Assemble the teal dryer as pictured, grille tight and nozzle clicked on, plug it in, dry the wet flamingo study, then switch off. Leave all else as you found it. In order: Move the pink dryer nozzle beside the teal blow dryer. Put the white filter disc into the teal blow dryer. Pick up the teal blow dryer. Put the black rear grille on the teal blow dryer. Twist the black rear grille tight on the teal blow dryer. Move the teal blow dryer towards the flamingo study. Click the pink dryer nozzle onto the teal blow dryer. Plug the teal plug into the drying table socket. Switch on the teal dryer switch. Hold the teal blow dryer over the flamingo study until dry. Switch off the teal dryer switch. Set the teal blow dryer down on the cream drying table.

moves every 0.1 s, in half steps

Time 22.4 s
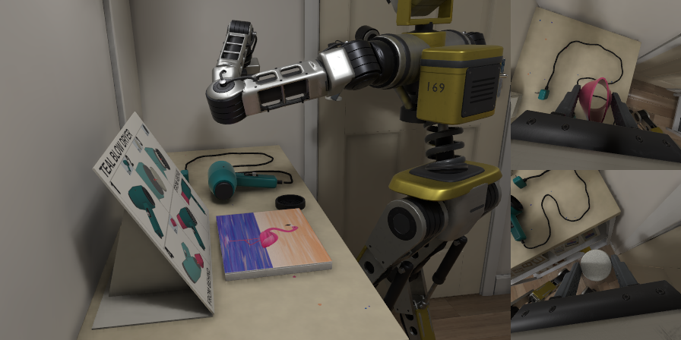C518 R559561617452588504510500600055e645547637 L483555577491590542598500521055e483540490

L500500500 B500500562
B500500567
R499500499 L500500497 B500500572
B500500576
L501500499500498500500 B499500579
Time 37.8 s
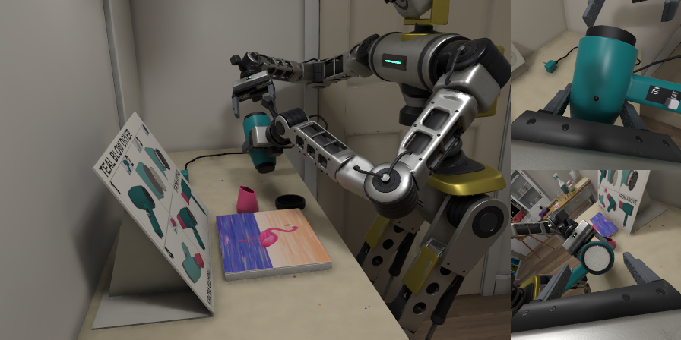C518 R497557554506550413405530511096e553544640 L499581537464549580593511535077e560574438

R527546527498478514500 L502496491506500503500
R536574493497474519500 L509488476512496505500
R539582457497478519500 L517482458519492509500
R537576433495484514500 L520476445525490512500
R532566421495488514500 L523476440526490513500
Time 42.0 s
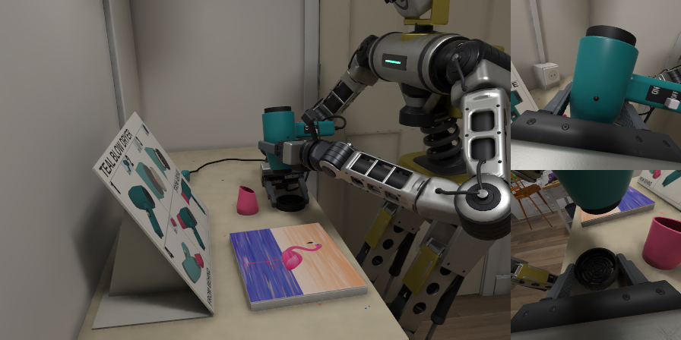C518 R518609506517546413402500481074e551579613 L509570509444505583582513555077e591573413

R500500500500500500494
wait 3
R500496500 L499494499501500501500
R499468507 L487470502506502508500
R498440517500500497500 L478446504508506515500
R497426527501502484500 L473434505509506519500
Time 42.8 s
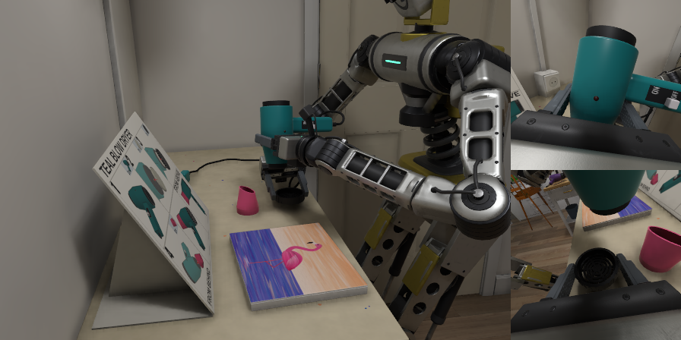C518 R518602508517546413402501481074e550576615 L506564510445499584583516554077e588574414

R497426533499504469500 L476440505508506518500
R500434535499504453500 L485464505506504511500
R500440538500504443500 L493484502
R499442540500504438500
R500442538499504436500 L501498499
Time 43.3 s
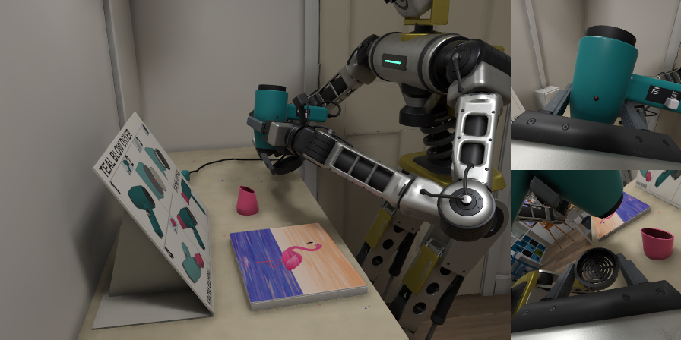C518 R518585518532536412411543485074e547570621 L503556511448491585583521552077e585577419

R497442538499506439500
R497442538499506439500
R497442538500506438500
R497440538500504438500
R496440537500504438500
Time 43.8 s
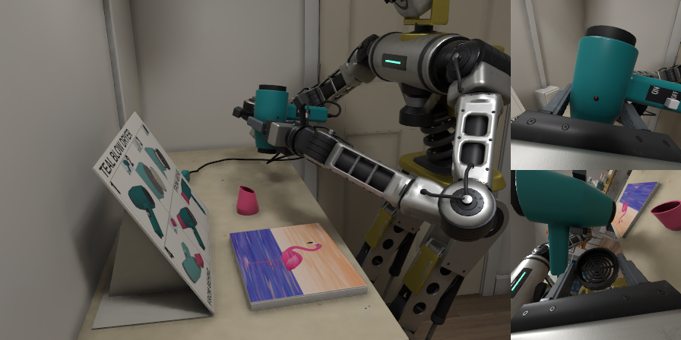C518 R517569528541514410448585489074e548565626 L503556511448491585583521552077e585577419

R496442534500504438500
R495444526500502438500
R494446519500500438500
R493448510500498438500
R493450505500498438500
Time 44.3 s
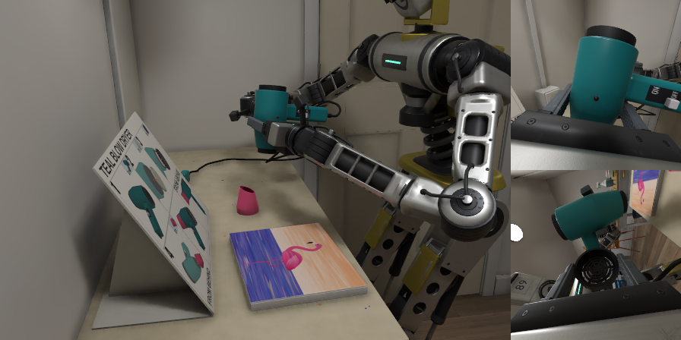C518 R515554534541490409503599490074e549561629 L503556511448491585583521552077e586577419

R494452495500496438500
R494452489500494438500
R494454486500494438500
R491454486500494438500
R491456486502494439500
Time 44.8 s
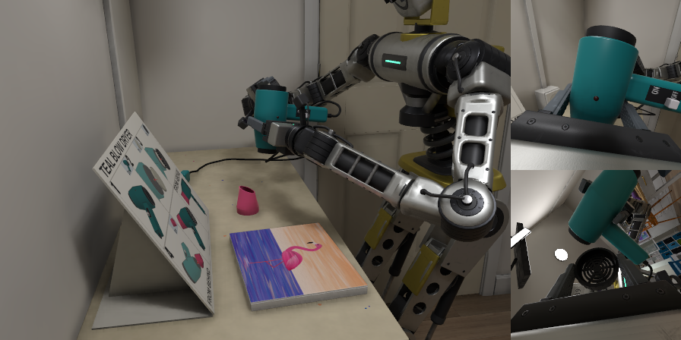C518 R513541532533468411558581492074e549560629 L503556511448491585583521552077e585577419

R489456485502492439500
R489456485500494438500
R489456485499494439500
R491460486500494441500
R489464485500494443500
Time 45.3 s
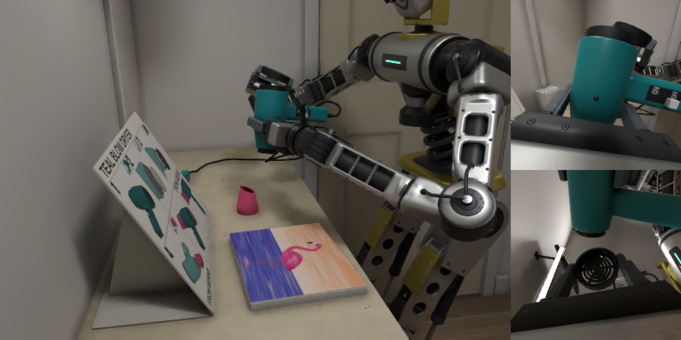C518 R510530528516454413593537497074e549559630 L503556511448491585583521552077e585577419

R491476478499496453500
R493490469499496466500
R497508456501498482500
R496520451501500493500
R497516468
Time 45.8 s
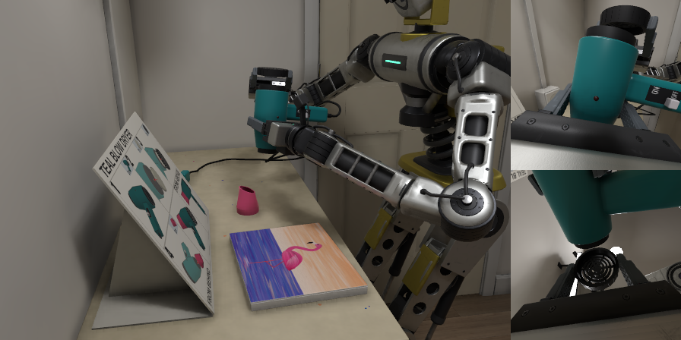C518 R509528518505451413599511500074e546562626 L503556511448491585583521552077e585577419

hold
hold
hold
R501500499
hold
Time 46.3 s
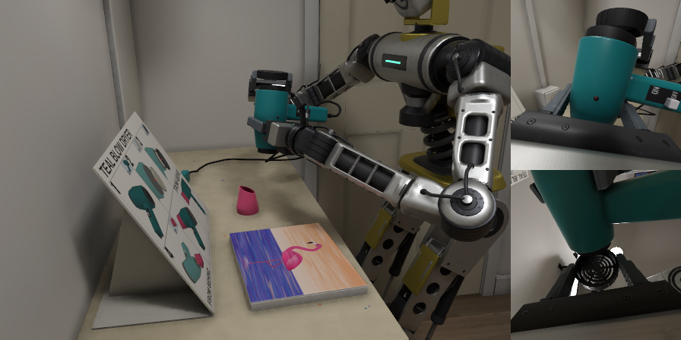C518 R508529517505451413599511500074e545563625 L503556511448491585583521552077e585577419

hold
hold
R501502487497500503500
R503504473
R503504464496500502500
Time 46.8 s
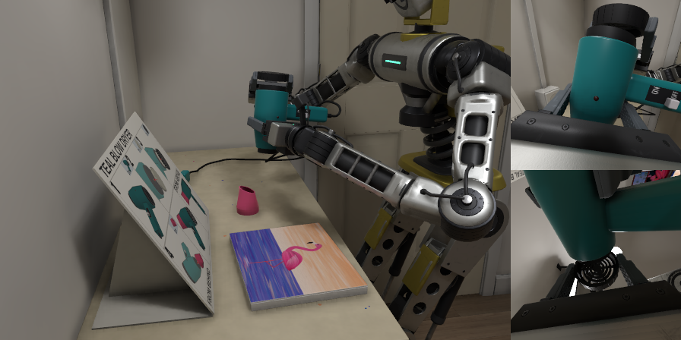C518 R509530513506450414599512500074e544565622 L503556511448491585583521552077e585577419

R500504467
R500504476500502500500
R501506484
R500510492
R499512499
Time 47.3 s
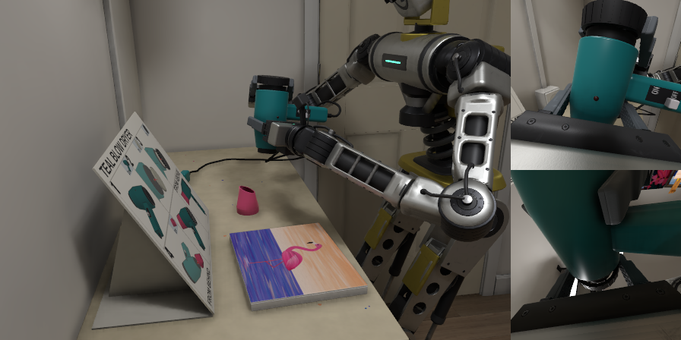C518 R509532508505449414599512499074e542568617 L503556511448491585583521552077e585577419

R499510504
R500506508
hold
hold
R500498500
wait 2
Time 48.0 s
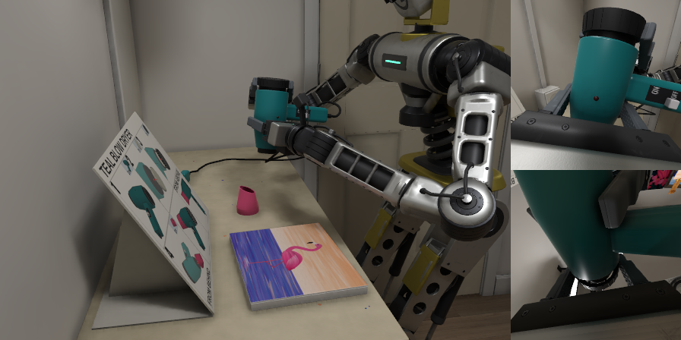C518 R509533509505450414599512499074e543568618 L503556511448492585583522552077e585577418

hold
R500500503500500500518
hold
hold
hold
R499508513
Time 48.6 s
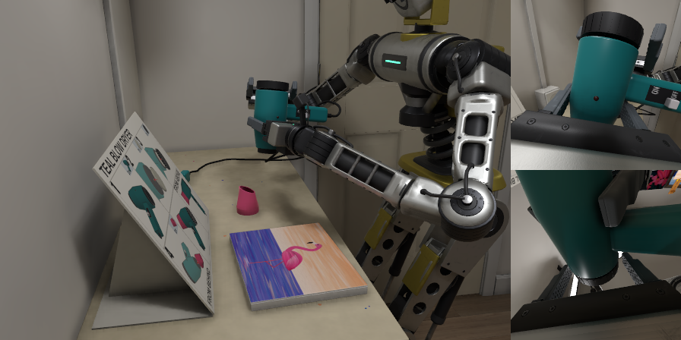C518 R509533509505450414599512499092e543568618 L503556510448491585583521552077e586577419

R497524538
R496536561
R496542572499500501500
R496534564499500513500
R496520545498500528500
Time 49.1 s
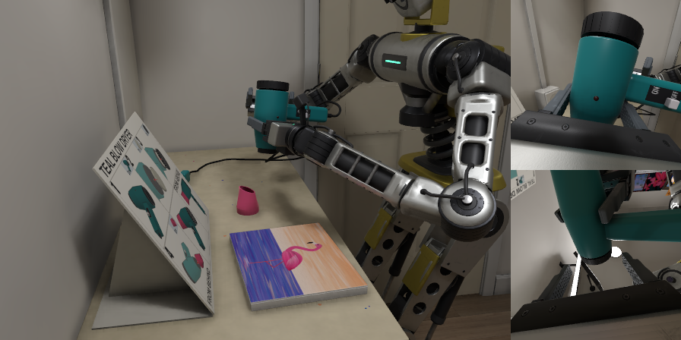C518 R508541524507450414599515499092e550566627 L503556511448491585583521552077e586577419

R495506526498500544500
R495498514498502555500
R495496509498502561500
R495496509497502562500
R495496509497502562500e468486484
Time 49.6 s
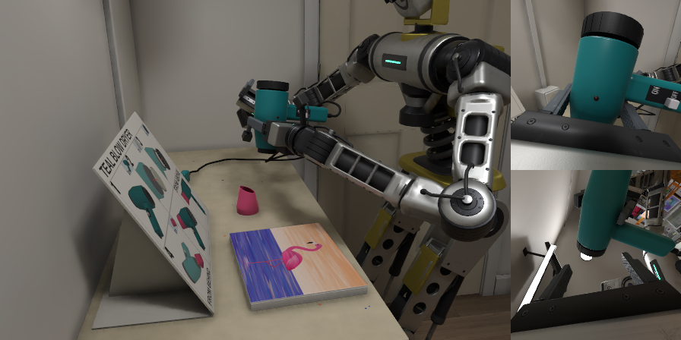C518 R506542529529457414579561497092e545565623 L503556511448491585583521552077e585577419

R495496509498502561500
R493496507498502561500
R492498506497504562500
R492498506497504562500
R492498509500502562500
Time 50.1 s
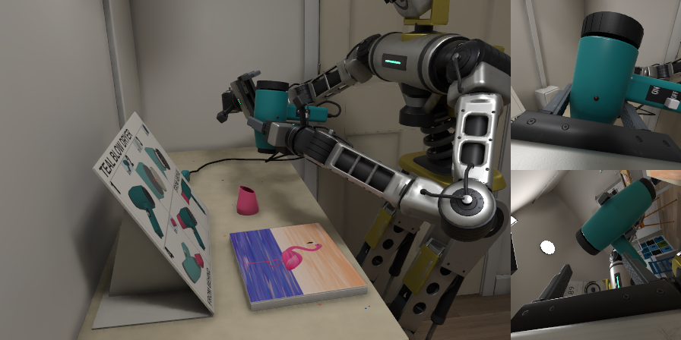C518 R504541531546478414533594493092e537561620 L503556511448491585583521552077e585577419

R491498510500502562500
R489500509498502561500
R489500506498502561500
R488498508497502562500
R488498508497502562500
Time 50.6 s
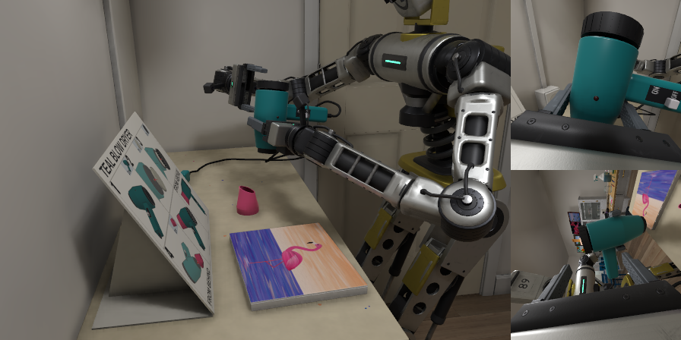C518 R501541533549505413476597492092e533556618 L503556511448491585583521552077e585577419

R486498509498502561500
R485498508498504561500
R485498508497504562500
R483498509497502562500
R483498509498502561500
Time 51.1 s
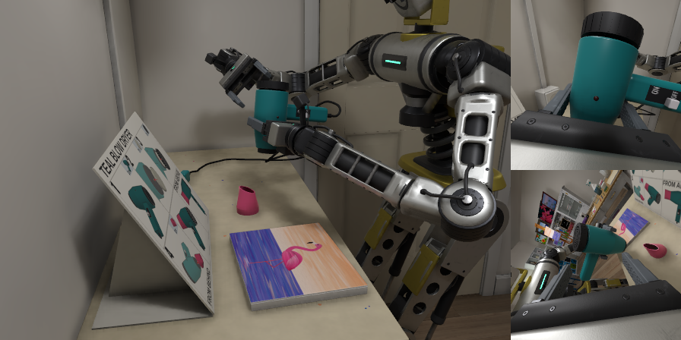C518 R497540535537529412427567491092e533552620 L503556511448491585583521552077e585577419

R483498506498500561500
R485498508496496561500
R488498508496490561500
R490500507495484558500
R493502505495478555500
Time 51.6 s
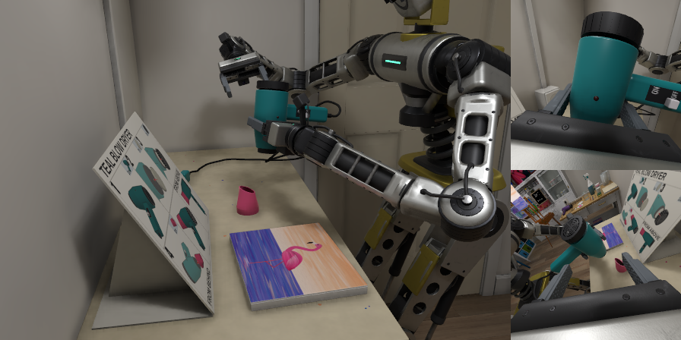C518 R493540537522542412403517484092e533550622 L503556511448491585583521552077e585577419

R497506503497470554500
R500506503497466551500 L496504504498504496500
R502508504498464550500 L492514512494510492500
R502510504498462550500 L490524520488514486500
R500510506498460550500 L487532523484518485500
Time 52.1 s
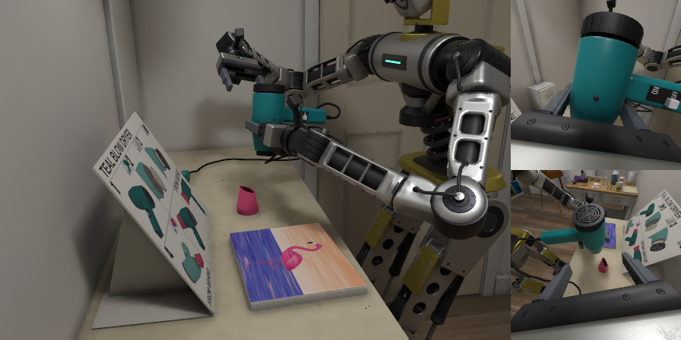C518 R493542538526551418415471455092e530551618 L502559513454498589587519546077e581575419

R502508504499460548500 L485532525482522484500
R500508503499460548500 L485532525482522481500
R500510503498462547500 L485534525482522481500
R499510504496462548500 L485536525482522481500
R500510506498460550500 L485534525484522482500
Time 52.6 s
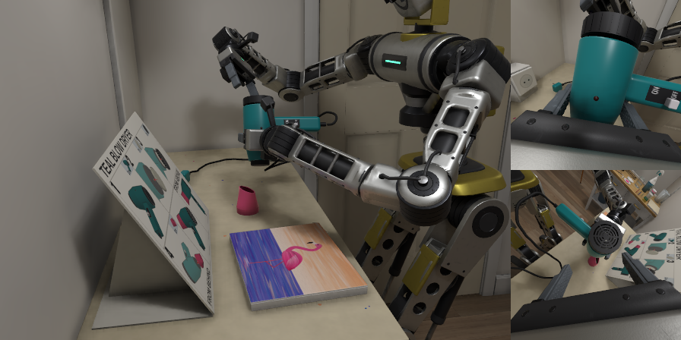C518 R493545539529562427457441432092e527550614 L498569520474520595597510524077e567570424

R499510504498460550500 L485532522482520484500
R499510504499462548500e498480509 L485532522481520482500
R497508503499462548500e501478514 L485532522482522481500
R496508504498462550500 L487528520485520484500
R496508504498460550500 L491524516487516488500
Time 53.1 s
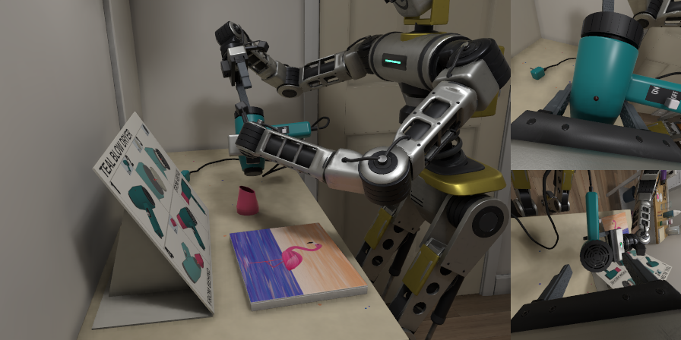C518 R492547540522573436513432427092e526547614 L494578526498537593600497504077e554565434

R496508504499460548500 L495514509491510492500
R497508503498462547500 L499504504496504496500
R497508503498464547500
R497506503498466544500
R496504502499470537500
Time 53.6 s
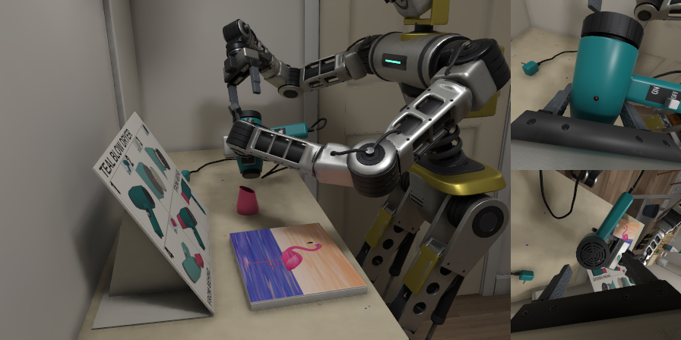C518 R491549541510580440563449442092e527547616 L493580527503542591600494499077e551563437

R497504500498478526500 L499498499
R500502500499488516500
hold
hold
R500500500500500500500
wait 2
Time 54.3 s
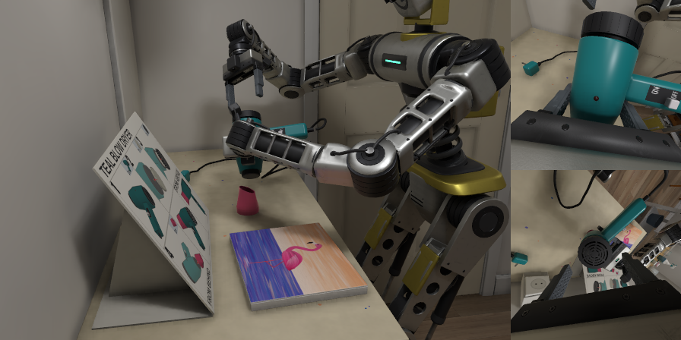C518 R491550542506580441575458450092e528548616 L493580527503542591600494499077e551563437

hold
hold
R501516490
R503534479
R505538474
R503534479
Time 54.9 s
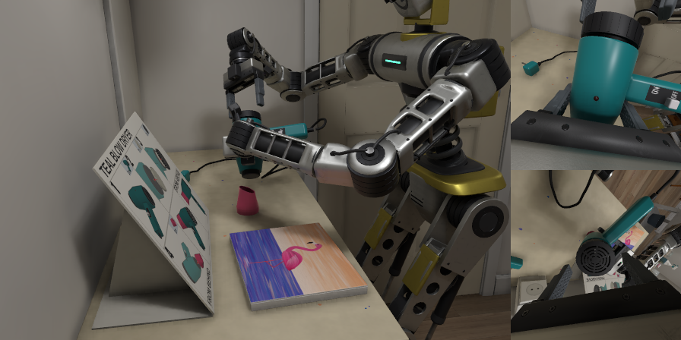C518 R491556537506580441575458450092e528551615 L493580527503542591600494499077e551563437

R502528480
R502524483
R502514489
hold
hold
R500500500
R500500500500500500497
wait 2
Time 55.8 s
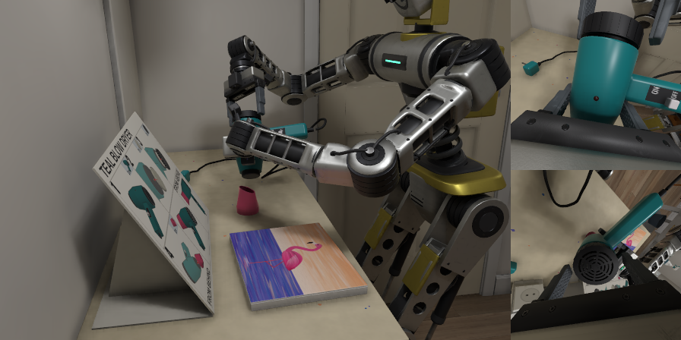C518 R491560535506580441575458450092e529553614 L493580527503542591600494499077e551563437

hold
hold
R500500500500500500497
hold
R500500500499500501497
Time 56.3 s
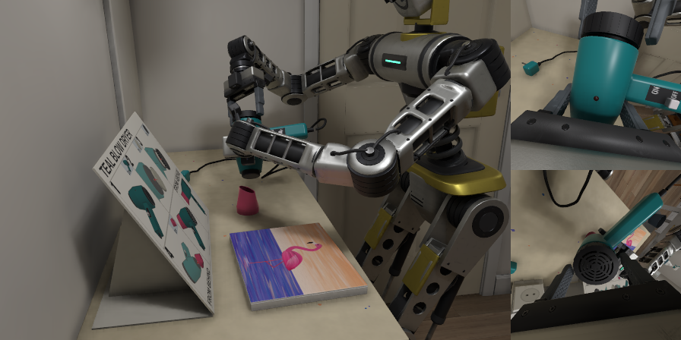C518 R491560535506580441575458450086e529553614 L493580527503542591600494499077e551563437

hold
R501500501500500500497
hold
R500498500500500500497
hold
